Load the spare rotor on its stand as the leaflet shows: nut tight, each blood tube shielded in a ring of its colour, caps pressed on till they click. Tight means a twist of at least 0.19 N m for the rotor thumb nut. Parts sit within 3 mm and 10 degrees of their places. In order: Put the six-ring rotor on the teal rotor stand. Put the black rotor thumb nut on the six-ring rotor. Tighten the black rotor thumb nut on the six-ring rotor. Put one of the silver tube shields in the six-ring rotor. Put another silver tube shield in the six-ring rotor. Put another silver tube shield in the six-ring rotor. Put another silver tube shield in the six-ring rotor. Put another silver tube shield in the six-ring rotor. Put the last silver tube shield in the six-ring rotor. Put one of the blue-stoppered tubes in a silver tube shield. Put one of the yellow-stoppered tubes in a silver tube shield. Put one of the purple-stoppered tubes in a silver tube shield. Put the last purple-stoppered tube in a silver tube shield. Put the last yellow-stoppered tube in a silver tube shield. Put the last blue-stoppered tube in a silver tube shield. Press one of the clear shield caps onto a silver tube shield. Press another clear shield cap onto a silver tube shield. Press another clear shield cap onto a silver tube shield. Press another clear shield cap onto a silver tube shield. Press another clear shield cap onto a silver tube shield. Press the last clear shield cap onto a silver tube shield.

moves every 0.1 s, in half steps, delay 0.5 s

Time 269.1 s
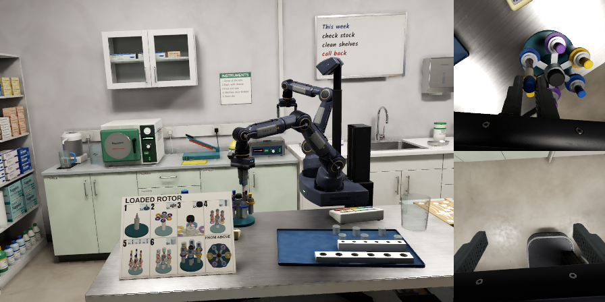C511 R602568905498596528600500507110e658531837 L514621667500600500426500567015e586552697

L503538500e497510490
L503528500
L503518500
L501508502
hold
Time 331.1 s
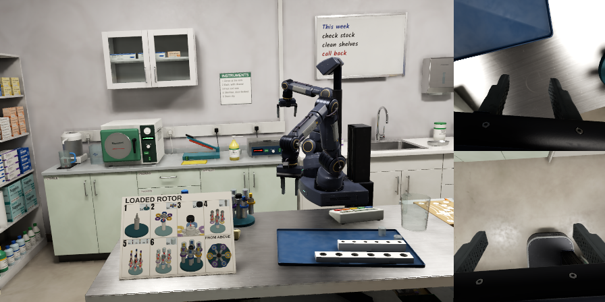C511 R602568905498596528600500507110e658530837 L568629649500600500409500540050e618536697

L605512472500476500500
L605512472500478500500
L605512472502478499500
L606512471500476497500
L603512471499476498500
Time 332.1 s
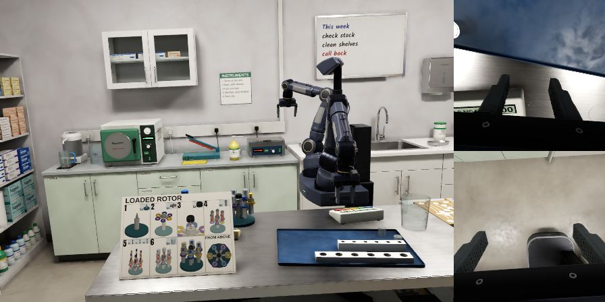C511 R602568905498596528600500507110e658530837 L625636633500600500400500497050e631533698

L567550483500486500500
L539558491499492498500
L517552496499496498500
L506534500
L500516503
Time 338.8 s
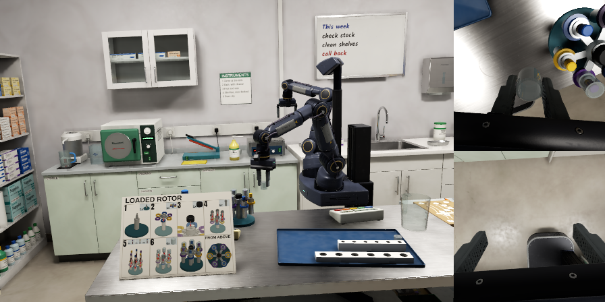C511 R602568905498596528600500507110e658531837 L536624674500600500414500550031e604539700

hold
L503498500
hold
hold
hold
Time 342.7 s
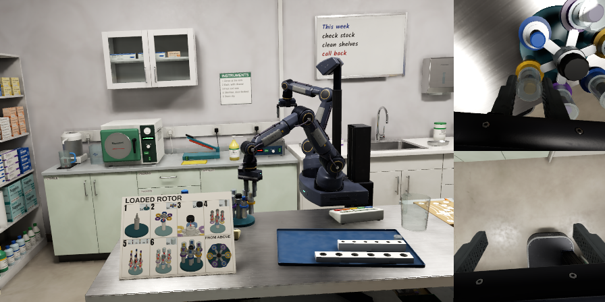C511 R602568905498596528600500507110e658531837 L523638679500600500418500558031e590547700

L503498500
L503488500
L503468500
L506446498
L515428493
L534434484500496500506
L556456471500494500500
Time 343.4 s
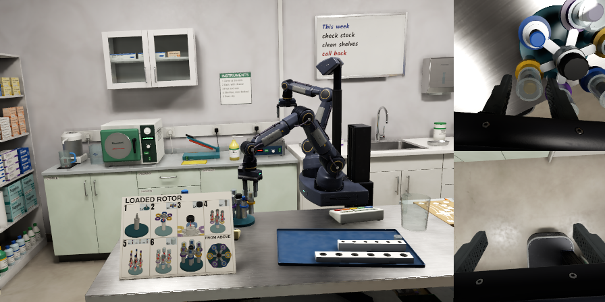C511 R602568905498596528600500507110e658531837 L523638679500600500418500558044e590547700

L577482458500494500500
L589502451500494500500
L595510451500492500500
L595512451500492500500
L597512450500492500500
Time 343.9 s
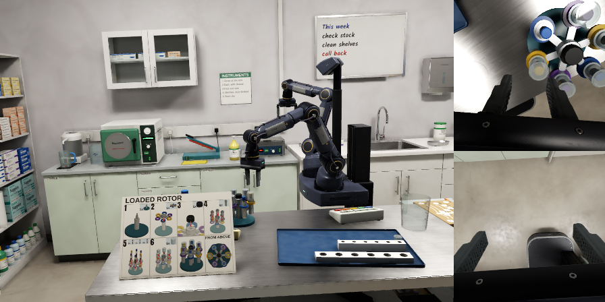C511 R602568906498596528600500507110e658531837 L527623676500600500417500556044e597542701

L595512451500492500500
L594512450502492499500
L594512450502494499500
L595512451499494498500
L595510451499492498500
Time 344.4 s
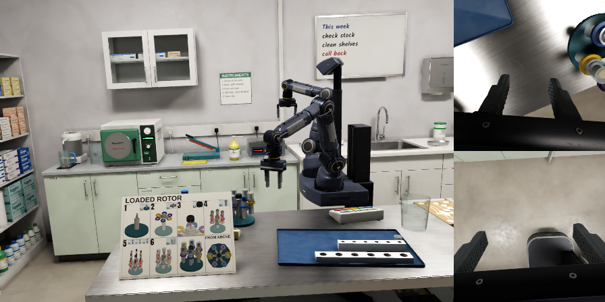C511 R602568905498596528600500507110e658530837 L551625663500600500414500551050e613536699

L597512450500492500500
L594512450500492500500
L595512449499492498500
L594512450499492498500
L592512451500492500500
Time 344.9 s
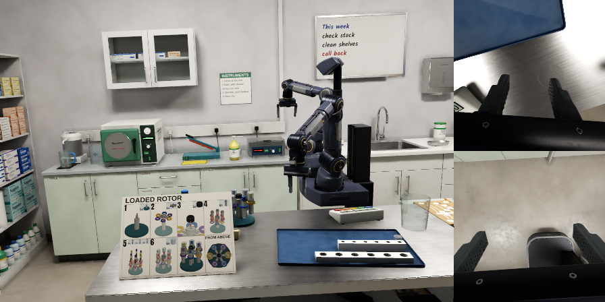C511 R602568905498596528600500507110e658530837 L574628651500600500411500546050e625534698

L597512450500492500500
L597512450499492498500
L594512450499492498500
L594514450500492500500
L595512451500492500500
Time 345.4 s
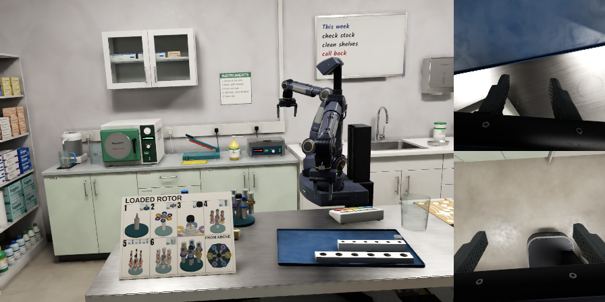C511 R602568905498596528600500507110e658530837 L599631637500600500408500539050e629534698

L597512450500492500500
L594512450499494498500
L597512450499494498500
L595512451498492501500
L594520453498492501500
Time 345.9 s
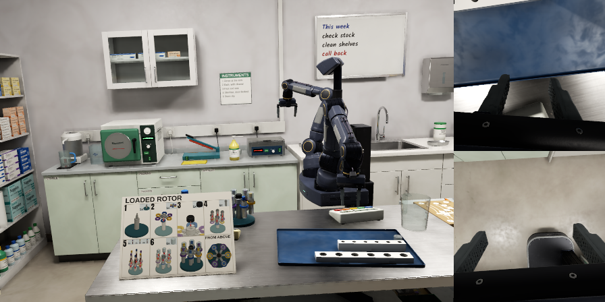C511 R602568905498596527600500507110e658530837 L624635623500600501405500532050e625538691

L588530455499492498500
L568544463499494498500
L543556477
L522556489
L509542498
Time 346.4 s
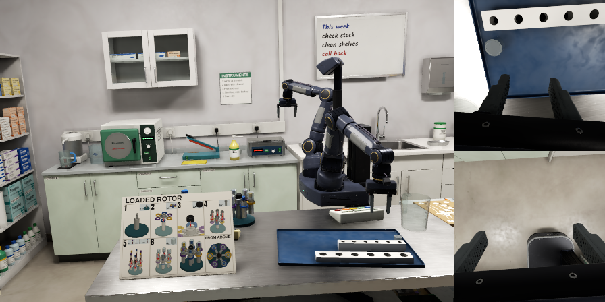C511 R602568905498596527600500507110e658530837 L653639608499600501403499524050e625548676

L501522502
L500508503500498500500
hold
hold
hold
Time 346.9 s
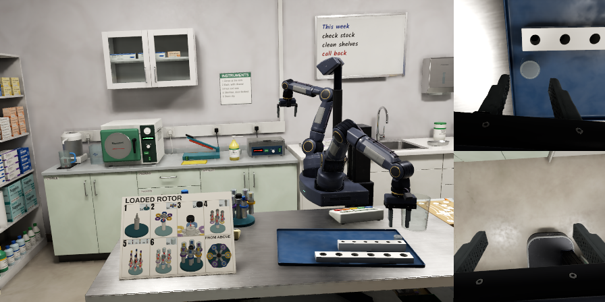C511 R602568905498596528600500507110e658530837 L666652600500600500402500521050e631562663

hold
L497498503
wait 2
L500498503
hold
L500500503
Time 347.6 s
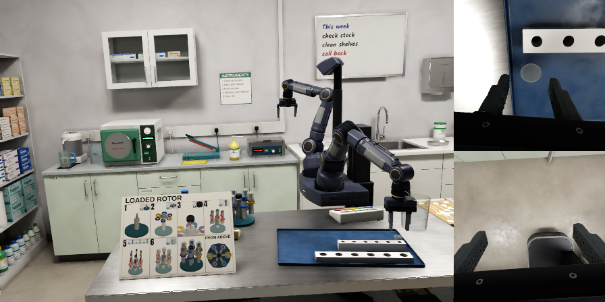C511 R602568905498596528600500507110e658531837 L666654600500600500402500521050e631563662

L498514501
L498530501
L498538501
L498540501
L500536503
L500526503
L500514503
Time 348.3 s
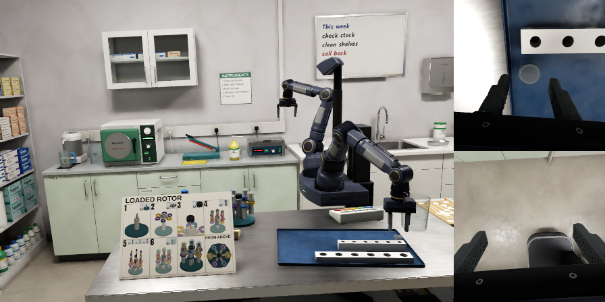C511 R602568905498596528600500507110e658530837 L665657600500600500402500521050e631563662

hold
hold
L500496500500500500460
L500496500500500500460
L500498503499500498460
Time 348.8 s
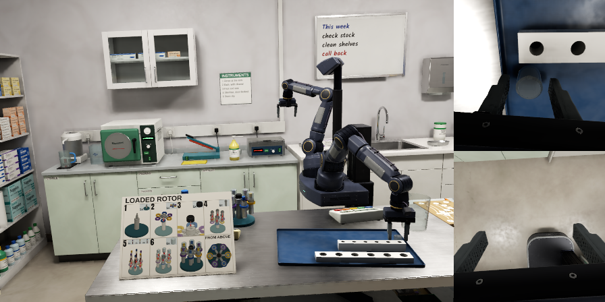C511 R602568905498596528600500507110e658530837 L665666600500600501402500521050e631568659

L500498503
L498498501500500500460
L500498500500500500468
hold
hold
L500498503
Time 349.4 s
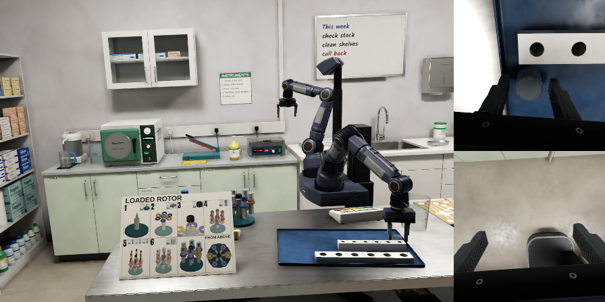C511 R602568905498596528600500507110e658531837 L665666600500600500402500521049e631568659

hold
hold
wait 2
L500476503
L497452503
L488426507500502500500
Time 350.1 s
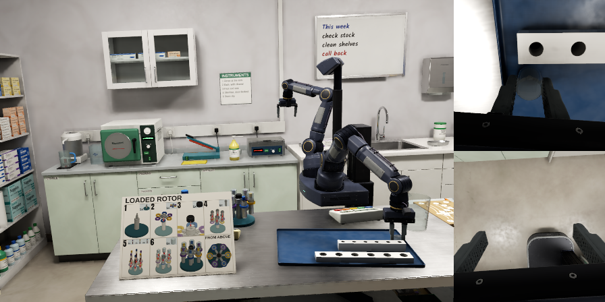C511 R602568905498596528600500507110e658531837 L665666600500600500402500521031e631568659

L472410513
L445412525501506502500
L427430535501508502500
L411450541500508500500
L401468544500510500500
L395480546500510500500
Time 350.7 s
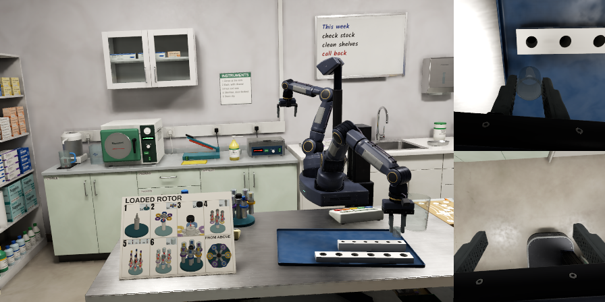C511 R602568905498596528600500507110e658531837 L663654601500600500402500521031e630563662

L395484546500510500500
L400484545503510500500
L397484548503512500500
L398486547500510500500
L395484546500510500500
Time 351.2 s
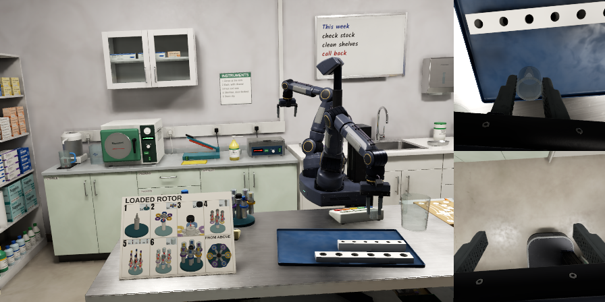C511 R602568905498596528600500507110e658531837 L641640611500600499404500529031e624547677

L398484544501510502500
L398484544501510502500
L400486545500510500500
L398486547500510500500
L394484548501510502500
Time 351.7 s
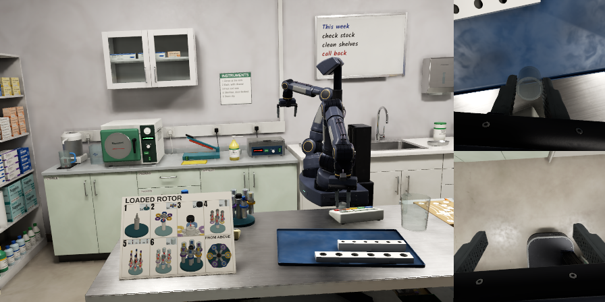C511 R602568905498596528600500507110e658531837 L613636623501600500407501538031e623539690

L397484545501510502500
L400484545500512500500
L398484547500512500500
L395484546498510501500
L397484545501510502500
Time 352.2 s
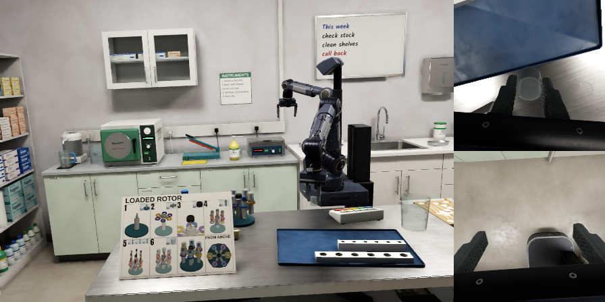C511 R602568905498596528600500507110e658531837 L586632636500600500411500546031e621536695

L397484545501510502500
L397486545500510500500
L400486545498510501500
L398484547500510503500
L400484545501510502500
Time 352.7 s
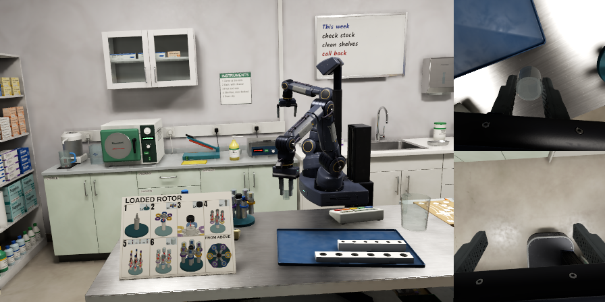C511 R602568905498596528600500507110e658531837 L561628647500600500416500554031e613538696

L407488542500510500500
L425498535500508500500
L442510528500506500500
L468522514500504503500
L488526505500502503500
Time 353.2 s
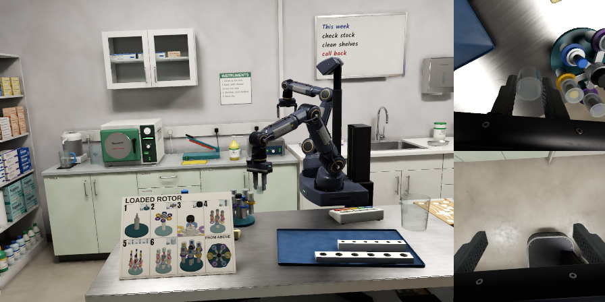C511 R602568905498596528600500507110e658531837 L533624659500600500421500562031e597544698

L501516502
L501504502
hold
hold
hold
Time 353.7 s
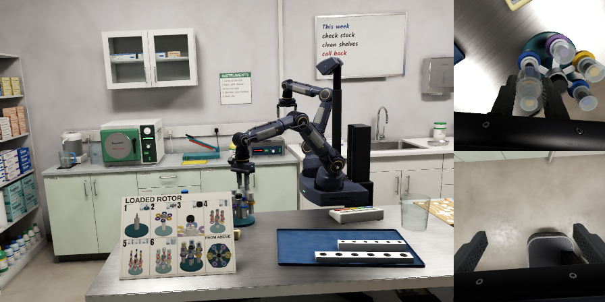C511 R602568905498596528600500507110e658531837 L514627667500600500426500567031e584552700

hold
L504498499
L506498498
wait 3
L501512502
L503526503
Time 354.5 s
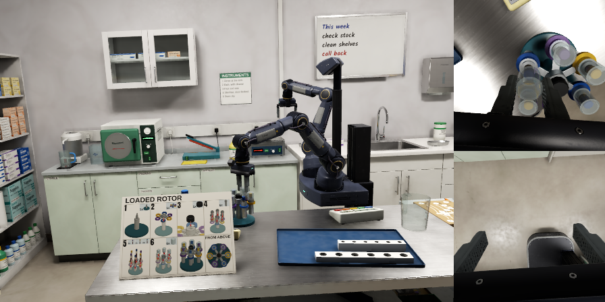C511 R602568905498596528600500507110e658531837 L514628668500600500426500567031e583553700

L503532503
L501530502
L501524502
L503514500
L503508500
